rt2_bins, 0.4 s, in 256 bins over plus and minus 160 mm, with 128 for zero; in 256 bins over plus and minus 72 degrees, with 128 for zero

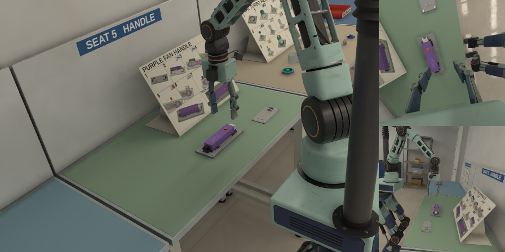R 458 -160 154, 0 1 -100, -100 1 0, 70. Base. Camera -246 725 785, 60 -61 -51, -76 -63 -14

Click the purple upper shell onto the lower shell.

1 128 128 128 128 128 128 126 128 128 128
